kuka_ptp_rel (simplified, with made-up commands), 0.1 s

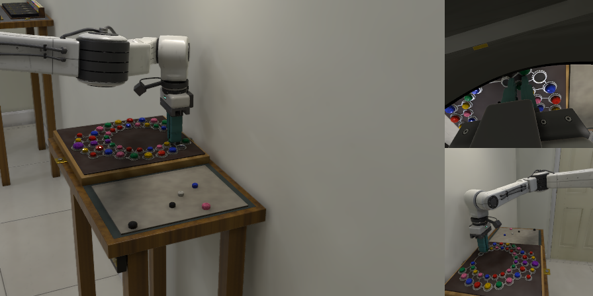R joints 47 88 -100 94 87 -80 65, 905 -71 42, 0 0 -100, -30 -95 0, 13. Torso joints 500. Base. Camera 108 -1163 600, 61 69 -40, 76 -65 4

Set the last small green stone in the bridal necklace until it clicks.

GRIP(27.5)
